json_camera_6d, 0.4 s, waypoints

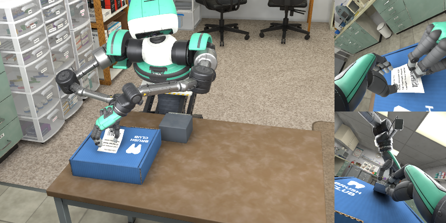R -210 70 1551, 6 85 -53, -19 -51 -84, 0, tips 15 42 123, 24 52 125, 7 53 125, -10 43 56, -22 42 51. L -226 108 1487, 2 87 48, 99 -9 12, 40, tips 15 -19 124, 21 -74 125, 4 -74 125, -12 -75 121, -27 -77 109. Base. Camera 926, -5 -87 -49
{"right": {"position": [-0.210, 0.070, 1.551], "rotation": [0.980, -0.149, -0.135, -0.193, -0.507, -0.840], "gripper": 0.000, "thumb": [0.015, 0.042, 0.123], "index": [0.024, 0.052, 0.125], "middle": [0.007, 0.053, 0.125], "ring": [-0.010, 0.043, 0.056], "little": [-0.022, 0.042, 0.051]}, "left": {"position": [-0.226, 0.108, 1.487], "rotation": [-0.145, -0.477, 0.867, 0.989, -0.088, 0.117], "gripper": 0.040, "thumb": [0.015, -0.019, 0.124], "index": [0.021, -0.074, 0.125], "middle": [0.004, -0.074, 0.125], "ring": [-0.012, -0.075, 0.121], "little": [-0.027, -0.077, 0.109]}, "base": [0.000, 0.000, 0.000]}

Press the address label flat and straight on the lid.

{"right": {"position": [-0.208, 0.070, 1.551], "rotation": [0.977, -0.132, -0.166, -0.210, -0.509, -0.835], "gripper": 0.000, "thumb": [0.017, 0.056, 0.117], "index": [0.022, 0.045, 0.122], "middle": [0.006, 0.048, 0.123], "ring": [-0.010, 0.043, 0.056], "little": [-0.022, 0.042, 0.051]}, "left": {"position": [-0.225, 0.108, 1.487], "rotation": [-0.146, -0.473, 0.869, 0.989, -0.082, 0.122], "gripper": 0.040, "thumb": [0.015, -0.019, 0.124], "index": [0.021, -0.074, 0.125], "middle": [0.004, -0.074, 0.126], "ring": [-0.013, -0.075, 0.121], "little": [-0.027, -0.076, 0.109]}, "base": [0.000, 0.000, 0.000]}
